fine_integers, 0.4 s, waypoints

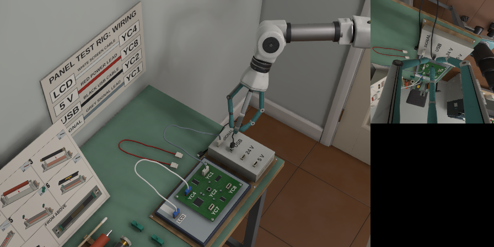R 512 -245 126, 7 45 -89, -95 31 8, 23, tips 0 -18 200, 16 9 200, -16 9 200. Base. Camera 172 761 1437, 29 -56 -78, -89 -46 0
51185,-24536,12576,-16013,22600,4766,2346,0,-1803,19998,1570,937,19994,-1557,918,19963,0,0,0

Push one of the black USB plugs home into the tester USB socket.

50986,-23041,10389,-15171,23181,4786,2362,0,-1810,19995,1570,926,19995,-1632,941,19956,1,3,0
